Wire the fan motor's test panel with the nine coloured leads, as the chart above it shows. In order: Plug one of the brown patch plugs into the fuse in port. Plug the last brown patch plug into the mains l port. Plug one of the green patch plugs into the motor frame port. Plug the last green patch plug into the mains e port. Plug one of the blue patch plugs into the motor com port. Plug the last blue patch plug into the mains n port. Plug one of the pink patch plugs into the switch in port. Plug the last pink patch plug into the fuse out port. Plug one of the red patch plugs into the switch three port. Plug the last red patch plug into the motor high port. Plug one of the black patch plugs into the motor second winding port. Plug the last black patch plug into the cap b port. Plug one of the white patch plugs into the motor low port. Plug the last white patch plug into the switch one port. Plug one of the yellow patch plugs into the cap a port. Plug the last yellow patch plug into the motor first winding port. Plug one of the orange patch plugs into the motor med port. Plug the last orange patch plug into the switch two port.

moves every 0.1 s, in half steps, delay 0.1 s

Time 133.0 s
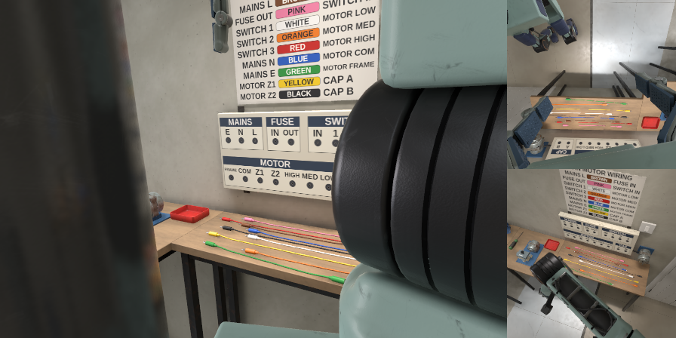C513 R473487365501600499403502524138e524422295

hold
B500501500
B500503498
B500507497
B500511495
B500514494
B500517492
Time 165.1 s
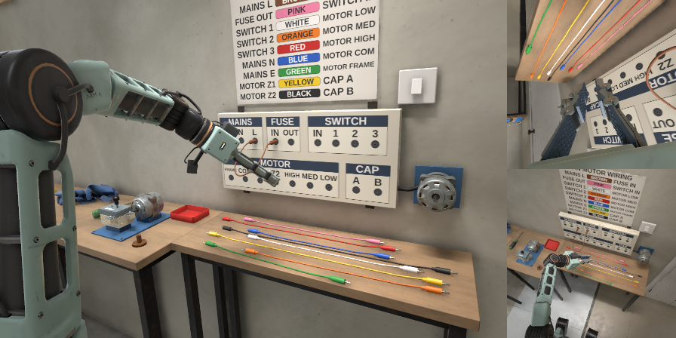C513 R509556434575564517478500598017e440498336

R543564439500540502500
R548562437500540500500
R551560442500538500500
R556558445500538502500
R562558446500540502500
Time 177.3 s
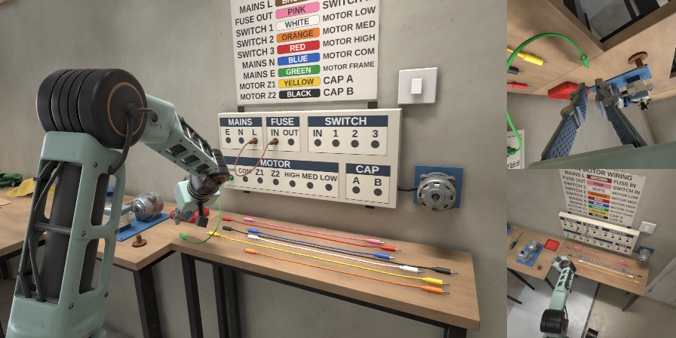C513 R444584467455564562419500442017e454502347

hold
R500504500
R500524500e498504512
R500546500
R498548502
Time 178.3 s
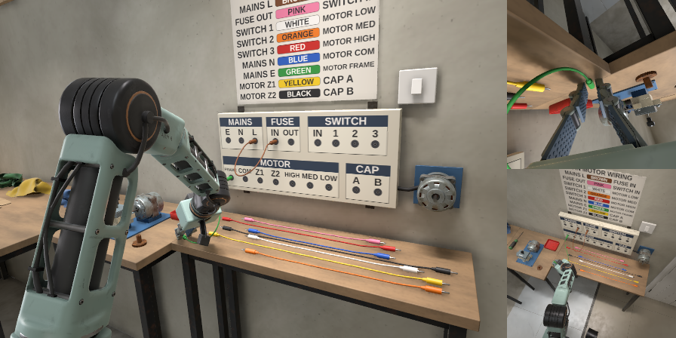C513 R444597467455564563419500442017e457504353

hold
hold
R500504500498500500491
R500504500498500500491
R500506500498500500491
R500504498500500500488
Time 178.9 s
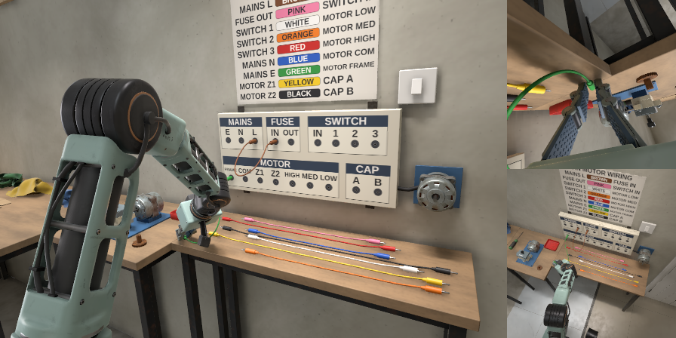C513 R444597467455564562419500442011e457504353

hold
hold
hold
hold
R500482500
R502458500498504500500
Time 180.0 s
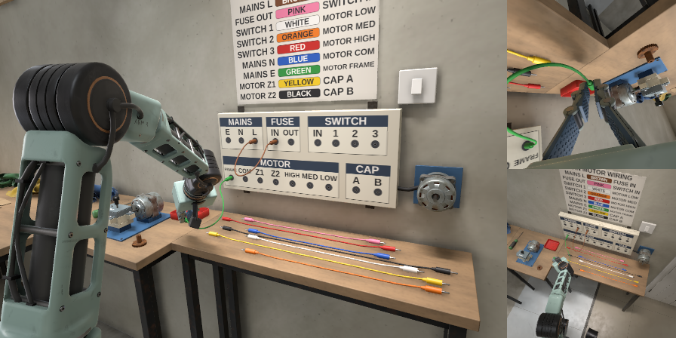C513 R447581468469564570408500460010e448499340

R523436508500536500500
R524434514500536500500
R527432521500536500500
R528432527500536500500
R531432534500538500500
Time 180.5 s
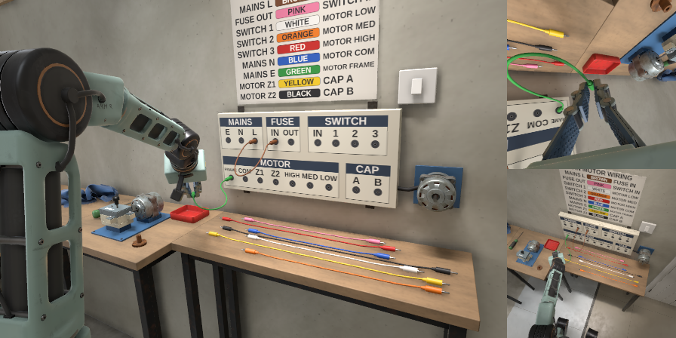C513 R454563471494565576400500493010e443497334

R532432540500538500500
R535436545502538500500
R538436549502538500500
R537438553502538500500
R537440557502538500500
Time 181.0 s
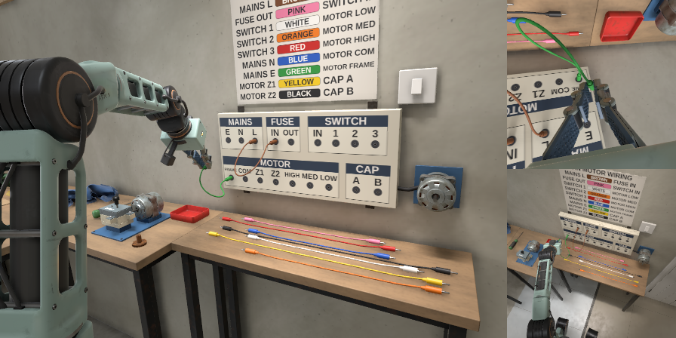C513 R463545483520565573404500527010e441500347

R535444557502534498500
R527456545502526498500
R519470532502518500500
R511484516502510500500
hold
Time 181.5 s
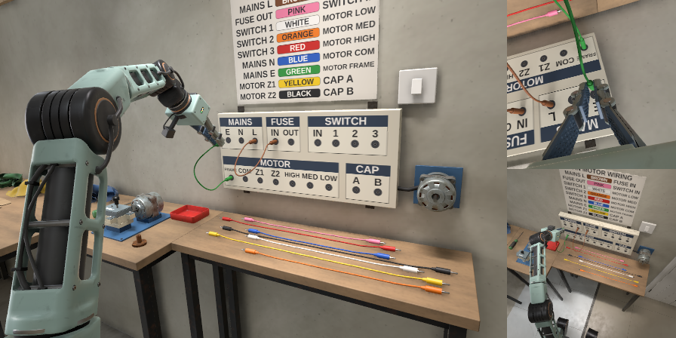C513 R470533495538565566414500550010e440508364

hold
hold
R505498509498502498500
R509496518
R510500522498502500500
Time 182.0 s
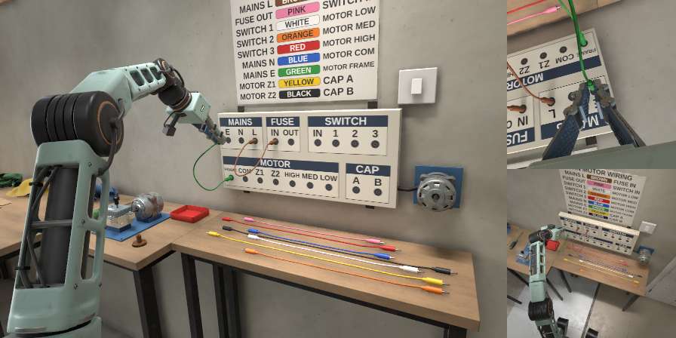C513 R471532497540565565414501552010e440509367

R509500516
R506500509
hold
R503500505502500498500
hold
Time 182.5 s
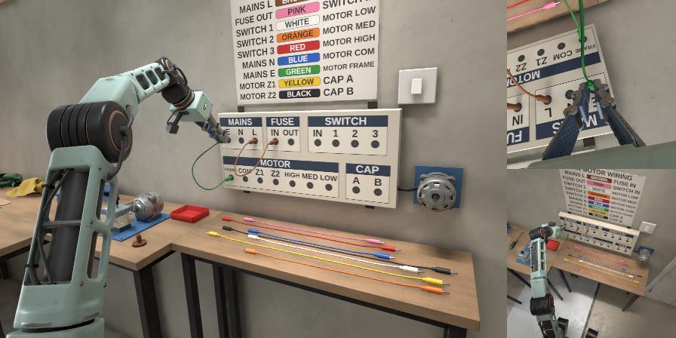C513 R472532499540565564415501552010e440511370

hold
R509500516502500498500
R516500525504500499500
R519502530505500497500
R521502532507500497500
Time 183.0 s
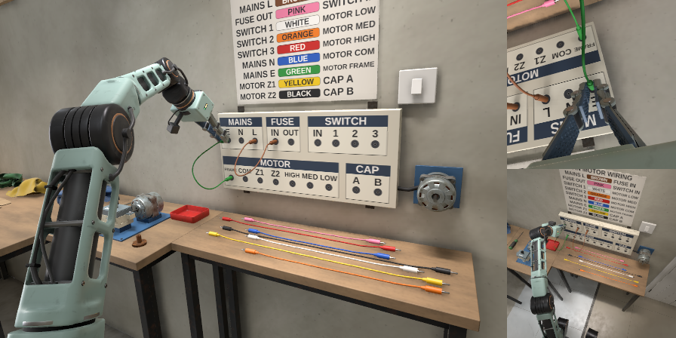C513 R473532501540565564415501552011e441513373

R517502529507500497500
R513502519
R505502505502500498500
R499502496500500500500
R499502494
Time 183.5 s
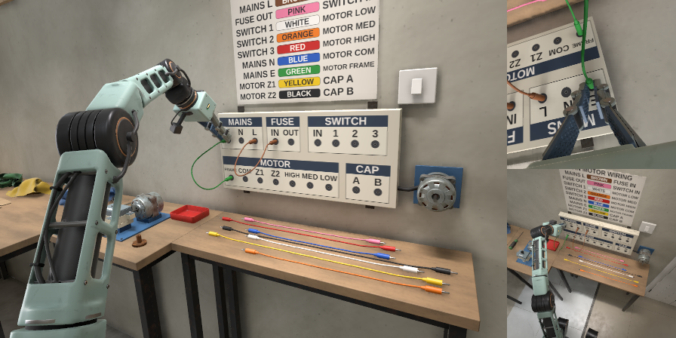C513 R474532502541564565415501552010e441513373

hold
R499502496498500502500
hold
hold
R498502498498500500510
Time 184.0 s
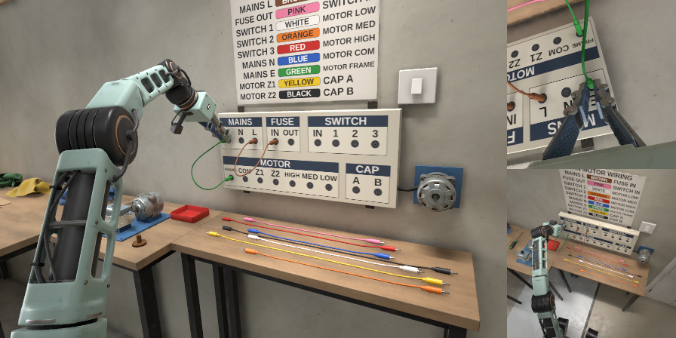C513 R474532502540564566415501552010e441513373

R497498495
R489482484
R482466466
R471448446500498502500
R465442433500494502500
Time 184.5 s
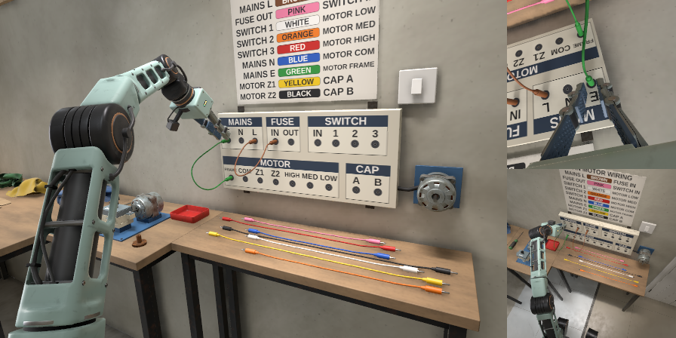C513 R471527497540564565414501552020e439509367

R468452425500484500500
R480476429500474500497
R495500438498466500500
R502520454498462500500
R509534463498460502500
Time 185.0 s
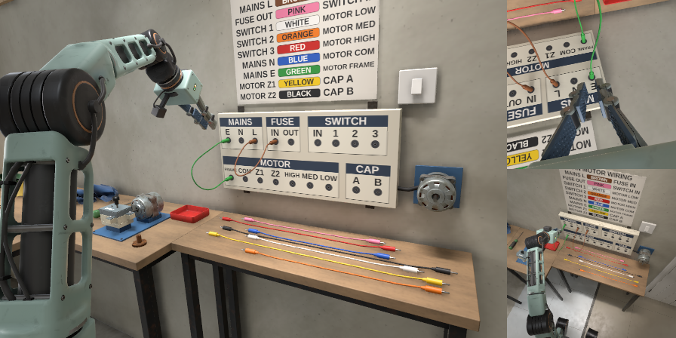C513 R466520479525564572405501532017e442499343

R510534465500462502500
R512538468500462500500
R511542470498462500500
R513546470498462500500
R516550468498460500500
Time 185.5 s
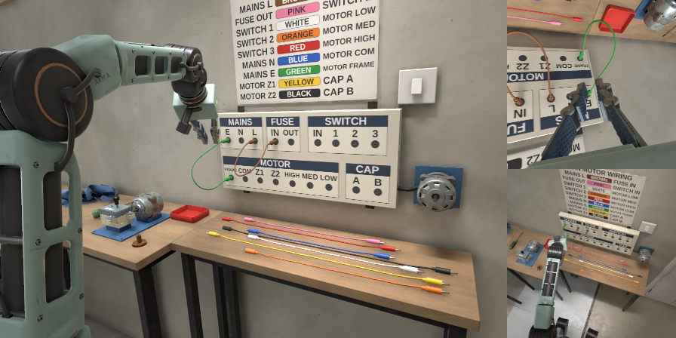C513 R469531470498565576400500497017e444497334

R516554468500462500500
R516562466500462500500
R516572464500460500500
R518580465500460500500
R522588465500462500500
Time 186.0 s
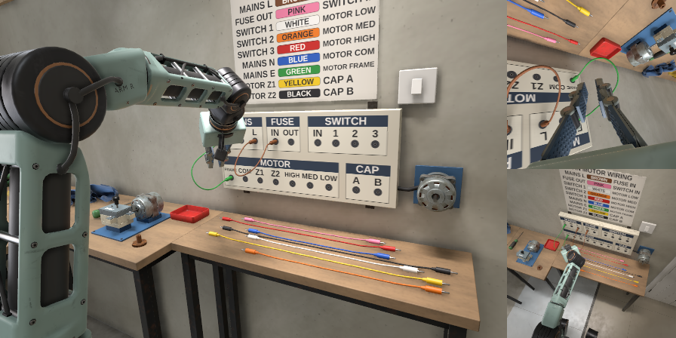C513 R473548461471564571407500462017e450498337

R528592470500460500500
R535584484498462500500
R545578500498462500500
R550570517498462500500
R555562532500462500500
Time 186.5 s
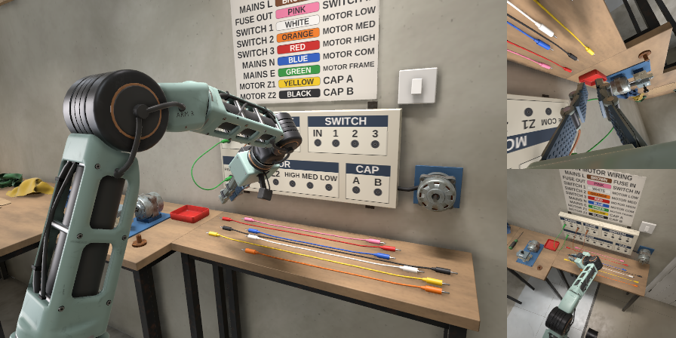C513 R482570457447564556427500432017e467508354

R555552544500462498500
R550544551500466500500
R536532549500474500500
R526522539502482500500
R512510522502490500500
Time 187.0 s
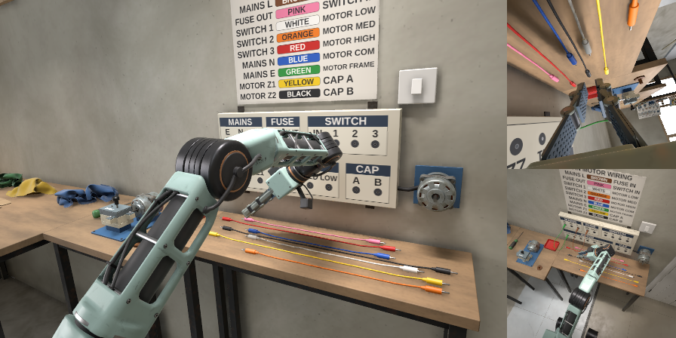C513 R495582468433565536452499412017e487534376

hold
hold
hold
R503524507
R504546513
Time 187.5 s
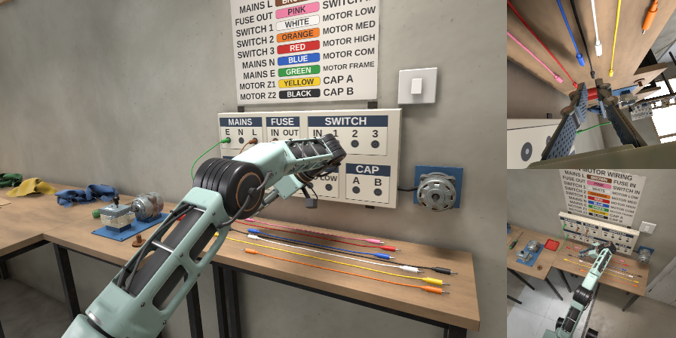C513 R496583470432564535454500411017e489538378

R502552513
R501540506
R502532502
R502528500
R500516500
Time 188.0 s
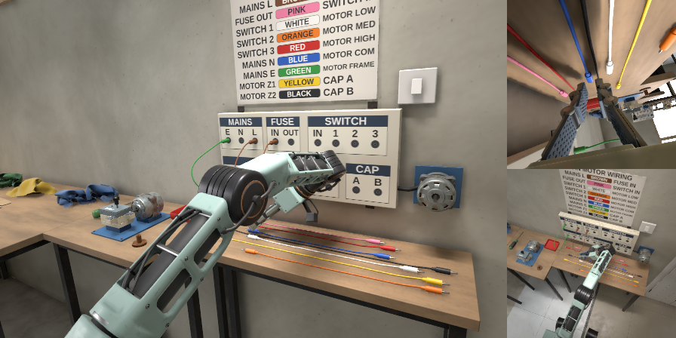C513 R497595472432564535454500411017e490541379

hold
R500500500
hold
R500500500500500498482
hold
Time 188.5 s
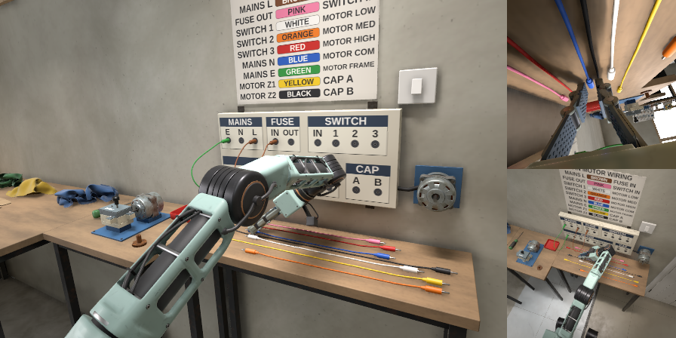C513 R497596472432564535454500411016e490541379

R500500500500500500500
hold
hold
hold
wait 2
R500484500
